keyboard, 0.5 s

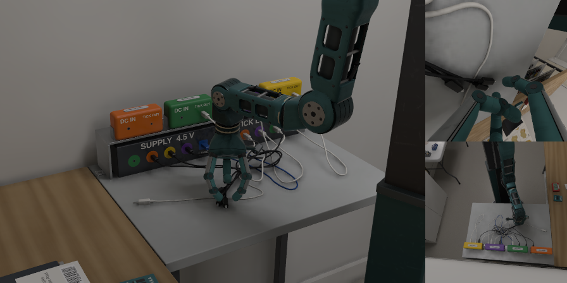R 39 712 1212, 0 83 -56, 1 -56 -83, 32, tips 0 30 107, 19 11 152, -19 11 152. Base. Camera 1563, 0 43 90, 100 0 0

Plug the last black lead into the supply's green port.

> a2 f20 w3 x1
